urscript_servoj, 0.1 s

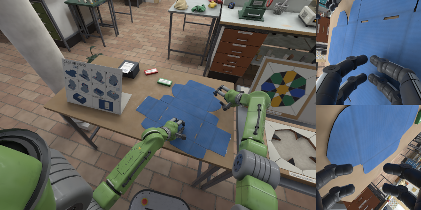R joints 14 9 59 29 57 -75 -59, 726 -224 69, 64 39 -67, 26 71 65, 44, tips 19 -30 131, 18 30 130, -18 30 130, -18 -30 130. L joints -24 -56 78 69 21 -45 19, 496 -17 28, 69 -42 -58, -64 1 -77, 3, tips 18 9 146, 18 -9 147, -18 -10 147, -18 7 146. Torso joints 648. Base. Camera 102 17 689, 60 14 -78, 22 -97 0
servoj([0.2472, 0.1572, 1.0243, 0.5046, 0.9983, -1.3132, -1.0357]) # right
rq_move(166) # right
set_thumb([0.019, -0.030, 0.131]) # right
set_index([0.018, 0.030, 0.130]) # right
set_middle([-0.018, 0.030, 0.130]) # right
set_ring([-0.018, -0.030, 0.130]) # right
servoj([-0.4206, -0.9719, 1.3696, 1.2129, 0.3696, -0.7840, 0.3327]) # left
rq_move(250) # left
set_thumb([0.018, 0.009, 0.146]) # left
set_index([0.018, -0.009, 0.147]) # left
set_middle([-0.018, -0.010, 0.147]) # left
set_ring([-0.018, 0.007, 0.146]) # left
set_torso([0.648])
set_base([0.000, 0.000, 0.0000])

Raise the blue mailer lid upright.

servoj([0.2476, 0.1667, 1.0167, 0.4992, 0.9983, -1.3113, -1.0378]) # right
servoj([-0.4190, -0.9588, 1.3370, 1.1924, 0.3794, -0.7482, 0.3108]) # left
rq_move(249) # left
set_thumb([0.018, 0.009, 0.147]) # left
set_middle([-0.018, -0.009, 0.147]) # left
set_ring([-0.018, 0.048, 0.150]) # left
set_torso([0.647])
